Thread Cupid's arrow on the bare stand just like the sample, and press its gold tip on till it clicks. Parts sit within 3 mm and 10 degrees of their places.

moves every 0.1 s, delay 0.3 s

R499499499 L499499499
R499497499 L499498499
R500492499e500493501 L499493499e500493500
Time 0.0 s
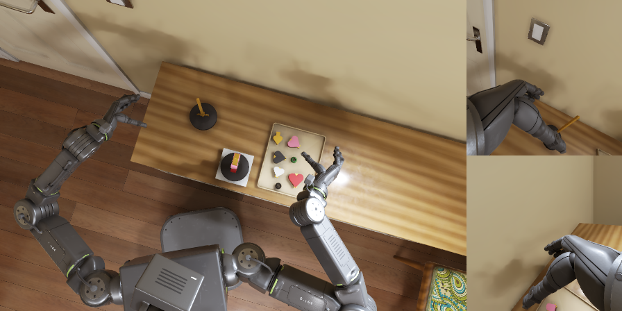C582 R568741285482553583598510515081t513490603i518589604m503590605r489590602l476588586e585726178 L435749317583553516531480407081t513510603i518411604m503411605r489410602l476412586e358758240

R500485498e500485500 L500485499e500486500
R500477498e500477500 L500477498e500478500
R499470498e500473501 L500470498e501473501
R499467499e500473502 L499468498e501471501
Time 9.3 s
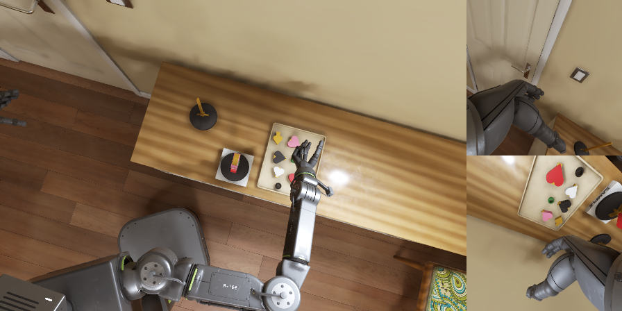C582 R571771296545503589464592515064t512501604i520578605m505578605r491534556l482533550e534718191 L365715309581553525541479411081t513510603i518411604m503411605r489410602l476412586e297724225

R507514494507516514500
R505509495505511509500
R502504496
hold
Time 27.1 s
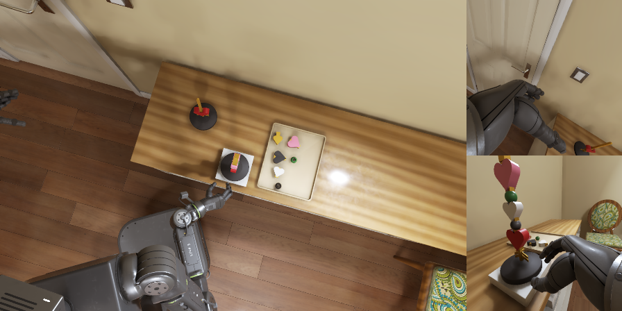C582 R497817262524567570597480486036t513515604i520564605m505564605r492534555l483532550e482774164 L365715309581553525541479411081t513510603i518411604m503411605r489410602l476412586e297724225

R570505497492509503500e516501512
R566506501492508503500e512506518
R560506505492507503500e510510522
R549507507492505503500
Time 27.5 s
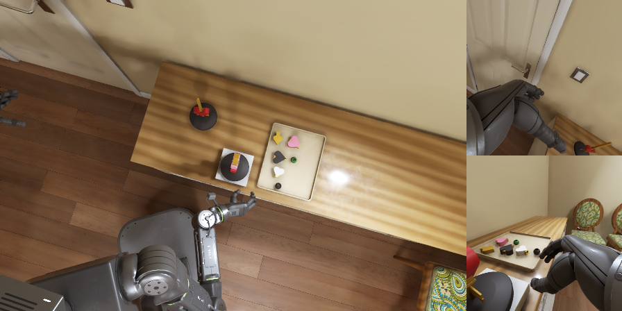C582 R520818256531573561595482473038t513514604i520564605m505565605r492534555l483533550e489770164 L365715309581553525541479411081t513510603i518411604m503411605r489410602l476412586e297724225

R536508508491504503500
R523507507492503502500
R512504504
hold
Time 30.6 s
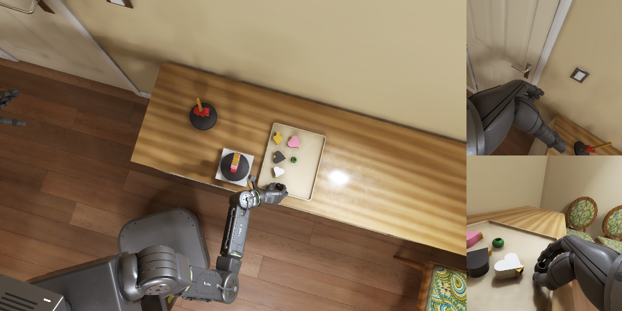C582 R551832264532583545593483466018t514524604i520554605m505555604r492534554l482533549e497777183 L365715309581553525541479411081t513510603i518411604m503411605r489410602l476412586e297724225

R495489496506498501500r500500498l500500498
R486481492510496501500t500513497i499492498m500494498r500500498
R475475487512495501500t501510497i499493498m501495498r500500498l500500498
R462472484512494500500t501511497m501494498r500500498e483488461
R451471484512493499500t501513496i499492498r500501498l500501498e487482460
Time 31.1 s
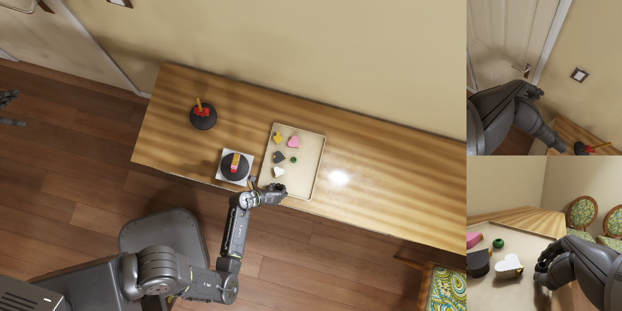C582 R550831264531583547593484466018t513524604i520554605m504556605r492533551l482533546e496776181 L365715309581553525541479411081t513510603i518411604m503411605r489410602l476412586e297724225

R442472486512492497500t501515496m500493498e484483462
R438473489511491496500t502516495i499491497m499492497e477487467
R436474495509491494500r500501499l500501499e470494474
R435474501508490493500e469498481
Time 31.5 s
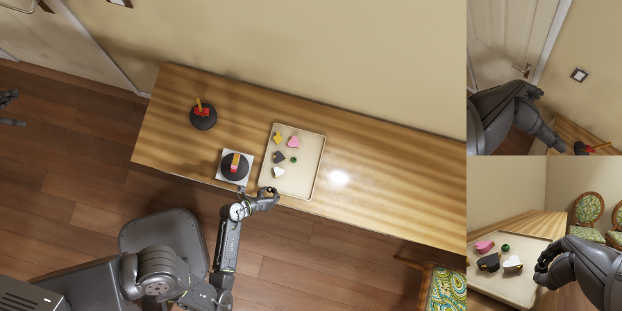C582 R539822259527576560595489471018t513524604i520553605m505556605r492534549l482534544e492772169 L365715309581553525541479411081t513510603i518411604m503411605r489410602l476412586e297724225

R435474508507489491500e481500490
R436474515505487490500e493502499
R440474522503487489500r499501499e497508508
R443474529502486489500e496515516
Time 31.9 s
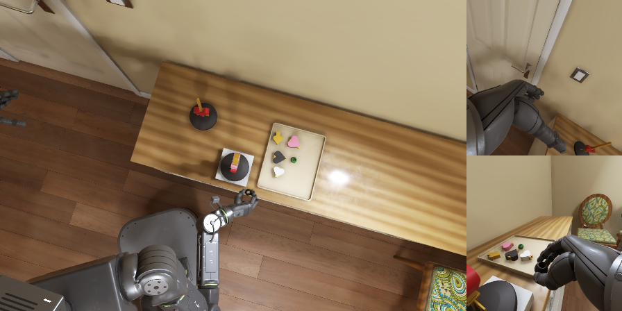C582 R517813257525567570597485480018t513524604i521553605m504555605r492535547l482535543e483769159 L365715309581553525541479411081t513510603i518411604m503411605r489410602l476412586e297724225

R448472536500485488500e495520524
R452471542499485488500e496524531
R458469547497485488500e498526539
R465468551496485489500e500527547
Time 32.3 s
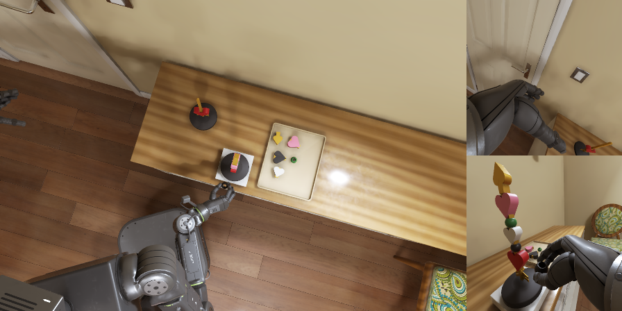C582 R496804264522561576596474493018t513524604i521553605m504555605r491536547l482535542e480771160 L365715309581553525541479411081t513510603i518411604m503411605r489410602l476412586e297724225

R471466554494485491500
R477464556494486492500
R482462558493486494500
R488461559492486495500
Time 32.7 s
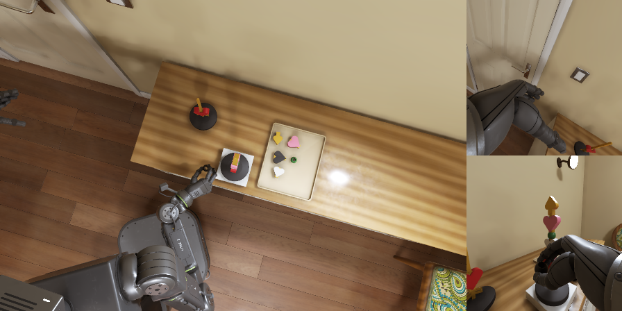C582 R480794279518561577591461510018t513524604i521553605m504555605r491536547l482535542e478780173 L365715309581553525541479411081t513510603i518411604m503411605r489410602l476412586e297724225

R493460560491487497500e491512572
R498459560490487499500e488507576
R501459559490488502500e486500579
R505460559489487505500e485493582
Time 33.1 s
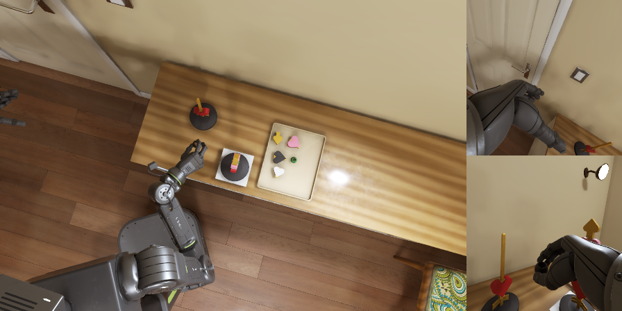C582 R473782299511566574585455528018t513524604i521553605m504555605r491536547l482535542e478788194 L365715309581553525541479411081t513510603i518411604m503411605r489410602l476412586e297724225

R509465554488487508500e477488577
R512475547487487510500e453485569
R510490534488488511500e444485553
R506505520490490511500e456489531
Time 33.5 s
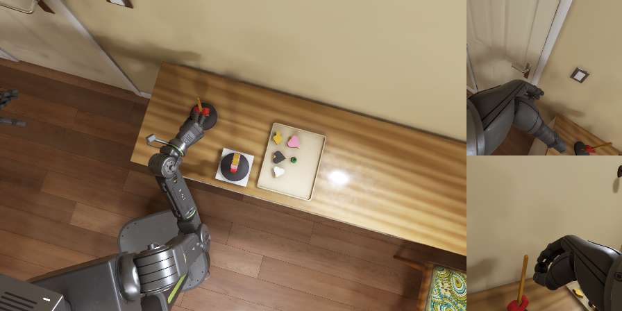C582 R472769320500575566580461545018t513524604i521553605m504555605r491536547l482535542e473789220 L365715309581553525541479411081t513510603i518411604m503411605r489410602l476412586e297724225

R502512508494493508500e477494514
R502509502497497504500
Rt502511497i498494498m501495498
hold
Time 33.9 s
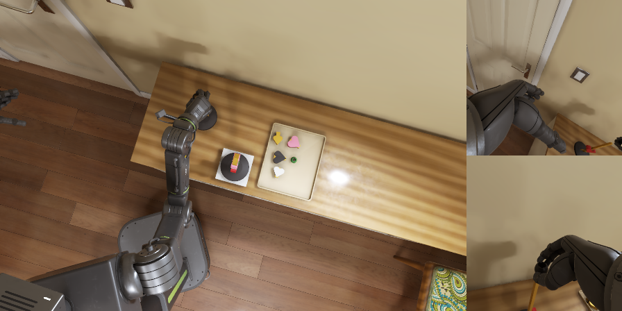C582 R475765333482583553577478560018t513524604i521553605m504555605r491536547l482535542e458784239 L365715309581553525541479411081t513510603i518411604m503411605r489410602l476412586e297724225

R500500499
Rt501511497
R500500499501500500500
R500501498505500501500
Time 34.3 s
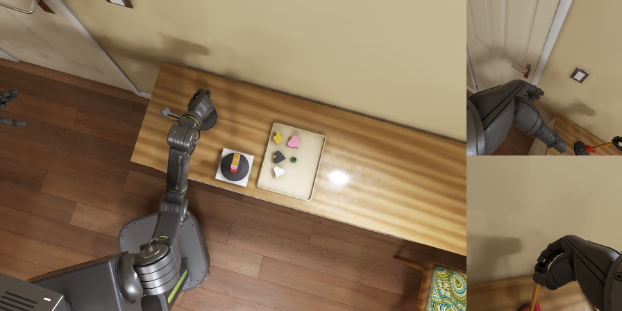C582 R475767333477583550576483563018t514524604i520553605m505555605r491536547l482535542e456784240 L365715309581553525541480411081t513510603i518411604m503411605r489410602l476412586e297724225

R501504497509500502500e505507484
R501506497e510507483
R501508498e513506486
R500510499502500500500e512504490
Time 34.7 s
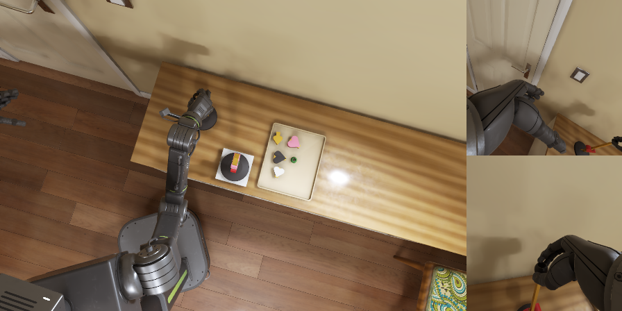C582 R475767333477583551576482563018t514523604i520553605m505555605r491536547l482535542e456784239 L365715309581553525541479411081t513510603i518411604m503411605r489410602l476412586e297724225

R500514499e512504489
R500521499e515504486
R500528499e519504482
R500538499e525504478
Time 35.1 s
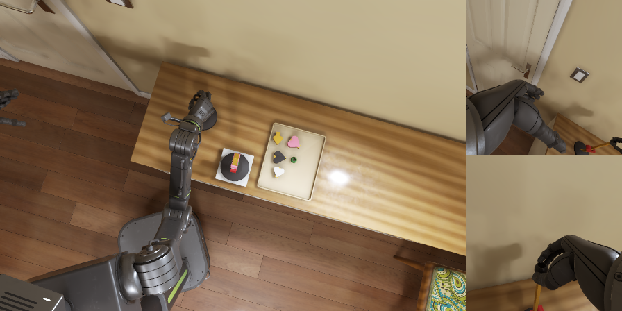C582 R475770333476579557576479561018t514523604i520553605m505555605r491536547l482535542e460787234 L365715309581553525541480411081t513510603i518411604m503411605r489410602l476412586e297724225

R501546499e529503477
R501551498e530501478
R500551498e521501481
R500545498t499511497e511501486
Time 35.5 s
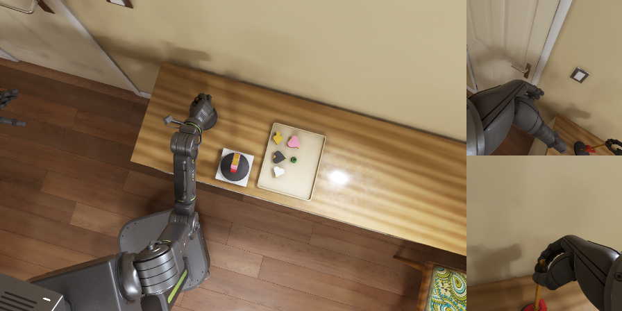C582 R475777333476579557576478561018t514523604i520553605m505555605r491536547l482535542e466788228 L365715309581553525541479411081t513510603i518411604m503411605r489410602l476412586e297724225

R500538499e506500491
R500529499e504500495
R500521499t500509498i499496499m500496499
R500512498t501503500i500499500m500499500
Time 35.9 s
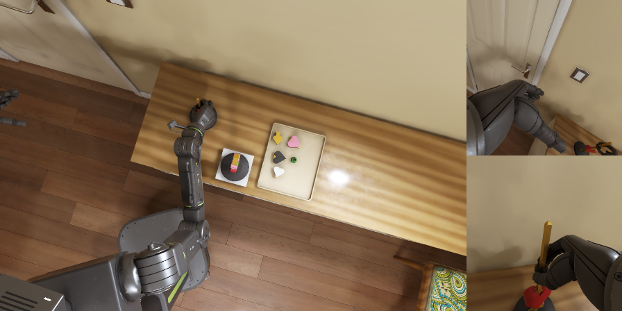C582 R475796333476579557576478561018t514523604i520553605m505555605r491536547l482535542e474789221 L365715309581553525541479411081t513510603i518411604m503411605r489410602l476412586e297724225

R500506499t501500500i500501500m500501500
Rt500499500i500501500
Rt500498500i500502500m500502500
Rt499497500i500502500m500502500
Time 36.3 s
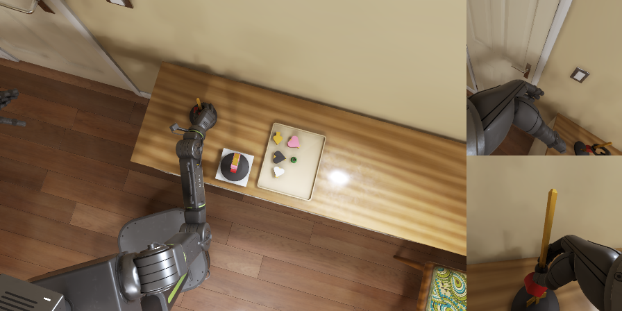C582 R475805333476578557576478561019t513523604i519554605m505556605r491536547l482535542e475789219 L365715309581553525541479411081t513510603i518411604m503411605r489410602l476412586e297724225

Rt499493500i500507500m500506500r500499501l500500501
Rt498490500i500507500m500506500l501498502
Rt497489500m500504500r500499505l500499503
Rt499496500l500499505
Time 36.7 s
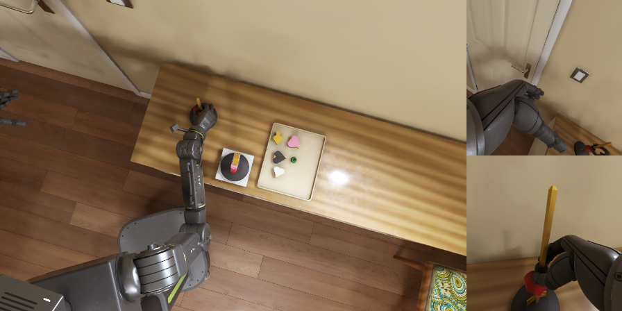C582 R475805333476578557576478561022t515522604i520556605m506558605r491536547l482535542e475789219 L365715309581553525541480411081t513510603i518411604m503411605r489410602l476412586e297724225

R502496495501501500500t500501500i500501500l500499504
R505492488503503500500r500500504l501499503
R508485482506505499500t500496500i500506500m500505500l501499502e505501482
R511474478510508499500t500493500i500507500m500507500r500499502l501500501e510500479
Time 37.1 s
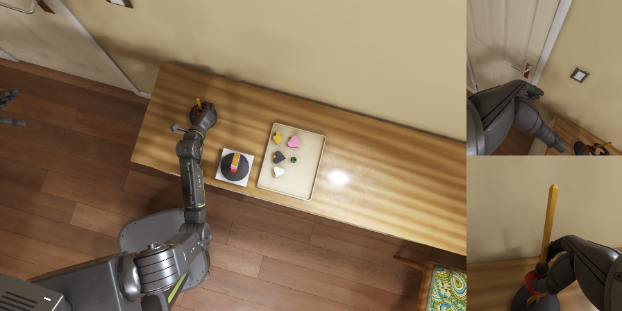C582 R475806333476579557576479561038t512513604i520563605m506564605r491534551l481534546e475789219 L365715309581553525541479411081t513510603i518411604m503411605r489410602l476412586e297724225

R513462480512510499500i500506500r500500501l500500501e506500481
R515450485513511500500r500500501e504499490
R516441491513510501500e503499500
R517437496512508502500e506498509
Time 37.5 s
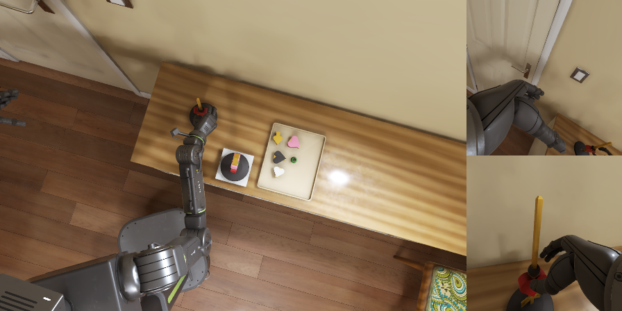C582 R478801329480575563579474556045t513511604i520568606m506568605r491534554l482533549e476789214 L365715309581553525541479411081t513510603i518411604m503411605r489410602l476412586e297724225

R519436498511506503500e510496516
R522436499508503504500e516493520
R526437497506501505500e525490522
R531439494503498505500e534485521
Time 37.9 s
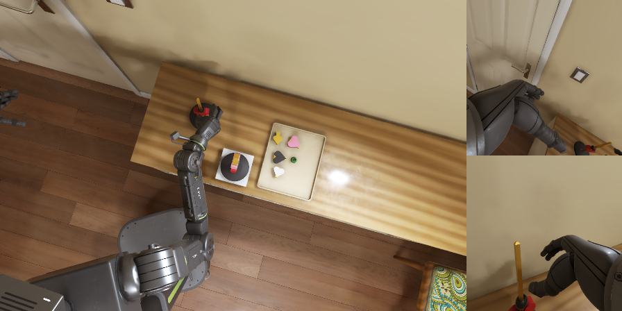C582 R483785325487566574585468543051t513508604i520571605m506571605r491534555l482533550e478789212 L365715309581553525541479411081t513510603i518411604m503411605r489410602l476412586e297724225

R537444489500494505500e550477514
R545452483496491505500e559469504
R550464477491488505500e561465492
R555480470486487504500e562458476
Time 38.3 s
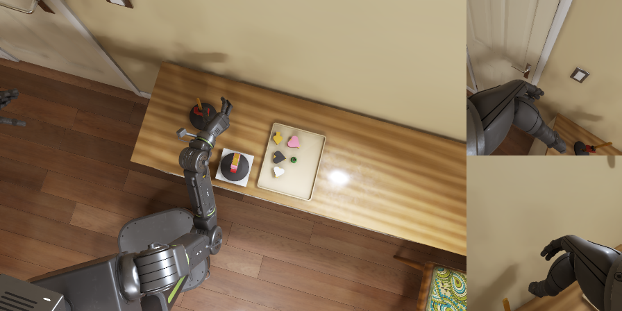C582 R491763325486558580588469537051t513507604i520571605m506571605r491534555l482533550e486786219 L365715309581553525541479411081t513510603i518411604m503411605r489410602l476412586e297724225

R554496467483487503500e560452462
R552510465481489502500e552450455
R548522466480492500500e539455457
R544531468480495499500e527462464
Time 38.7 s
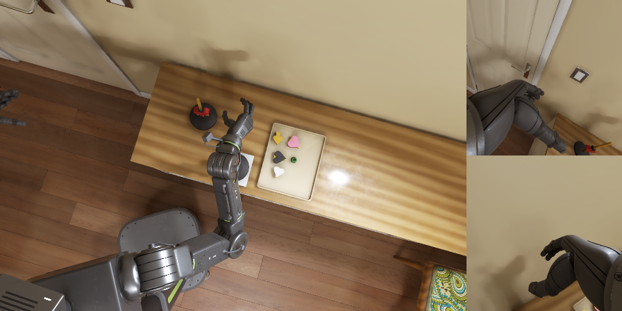C582 R509748318473564572584479550051t513507604i520571605m506571605r491534555l482533550e506775217 L365715309581553525541479411081t513510603i518411604m503411605r489410602l476412586e297724225

R541538470480498497500e516474473
R538543471480500496500e509483480
R536547472480502495500e505489486
R533550474480503495500
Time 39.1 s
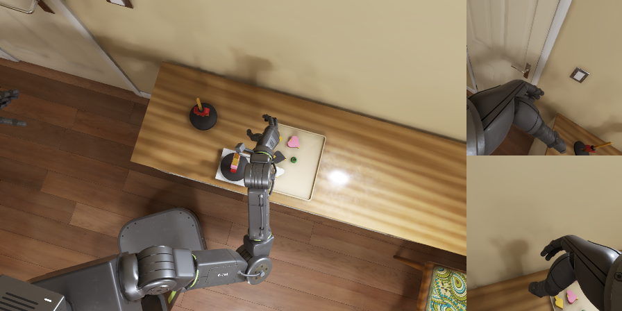C582 R526755306465578552578493563051t513507604i520571605m506571605r491534555l482533550e521759202 L365714309581553525541480411081t513510603i518411604m503411605r489410602l476412586e297724225

R531553475479505494500
R528555476479506494500
R525556478479507493500
R521557480480508493500e505494508
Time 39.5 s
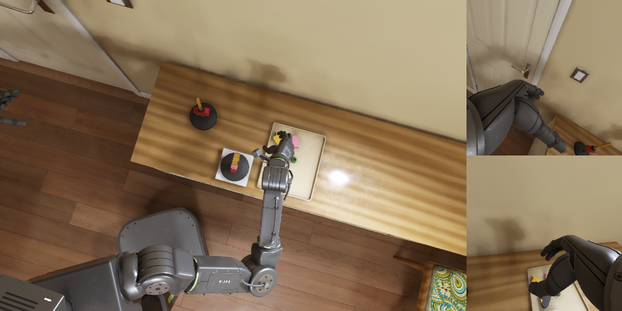C582 R539771297470589533578504562051t513507604i520571605m506571605r491534555l482533550e524754196 L365715309581553525541479411081t513510603i518411604m503411605r489410602l476412586e297724225

R518557482480509492500
R514556484480510492500e508490518
R509553486480510492500e510486525
R505550488482510493500e512482530
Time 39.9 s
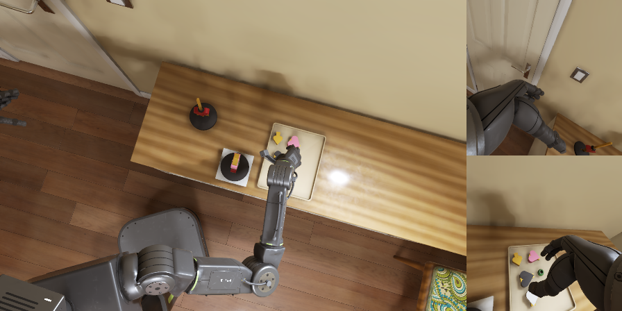C582 R549791289478597511583513554051t513507604i520571605m506571605r491534555l482533550e525753196 L365715309581553525541479411081t513510603i518411604m503411605r489410602l476412586e297724225

R502543490484509493500e509484531
R500534491487507495500e506488529
R499522493491505496500e503492522
R499511496e502495513
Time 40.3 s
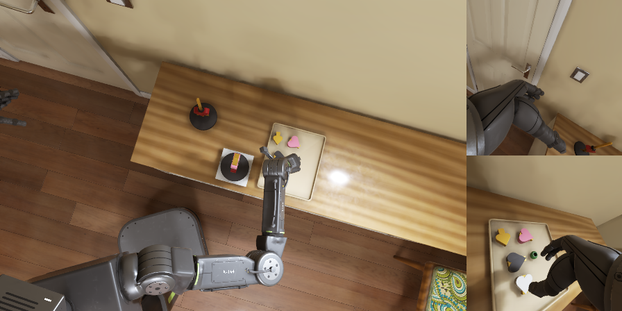C582 R553811283487599490590516540051t513507604i520571605m506571605r491534555l482533550e528749204 L365715309581553525541480411081t513510603i518411604m503411605r489410602l476412586e297724225

hold
hold
hold
hold
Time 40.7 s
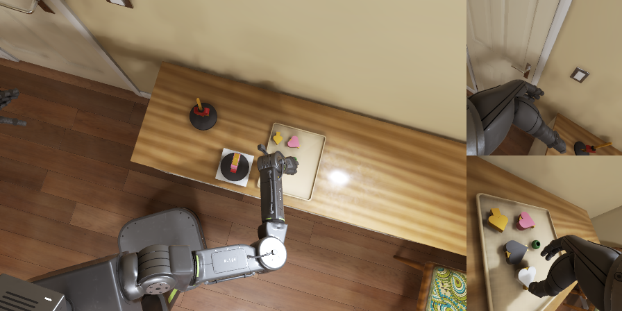C582 R553821281491597479593516532051t513507604i520571605m506571605r491534555l482533550e529745212 L365715309581553525541479411081t513510603i518411604m503411605r489410602l476412586e297724225

hold
hold
R499498498
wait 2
R499499499
hold
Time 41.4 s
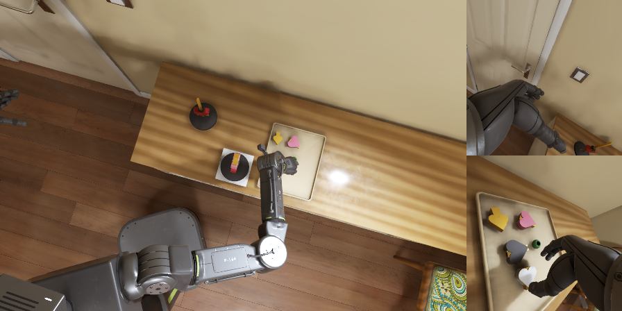C582 R553821281491597478593516532051t513507604i520571605m506571605r491534555l482533550e529745212 L365715309581553525541479411081t513510603i518411604m503411605r489410602l476412586e297724225

hold
R498506497
R497514494
R497520493
R497522493t500504500i500498500m500497500
R497520495t500505500i500499500m500498500
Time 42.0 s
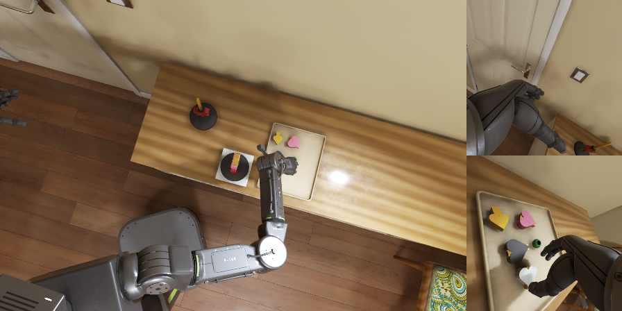C582 R553822280491597478593516532051t513507604i520571605m506571605r491534555l482533550e529745212 L365715309581553525541479411081t513510603i518411604m503411605r489410602l476412586e297724225

R498516496t500511500i500496500m500496500r500500498l501501499
R499510497t500504500i500496500m500496500r501500500l501500500
R499505498t500507500i500491500m500491500r500500501
Rt500503500i500489500m500489500l500500501
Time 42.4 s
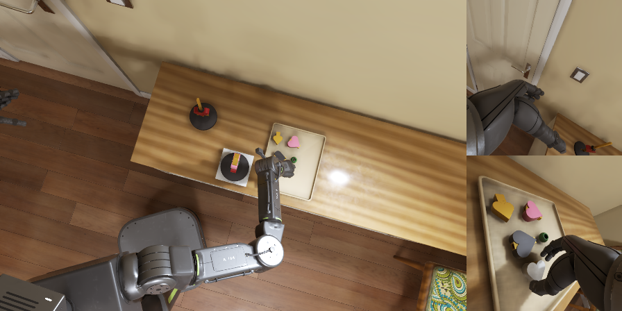C582 R552829279491597478593516532045t513511604i520570605m506569605r491534555l482533550e528749212 L365715309581553525541479411081t513510603i518411604m503411605r489410602l476412586e297724225

Rt500503500i500495500m500498500
Rt500505499i500499499m500499499
Rt501515497i499496499m500496498r500500498l500500498
Rt502523494i499492498m499491497
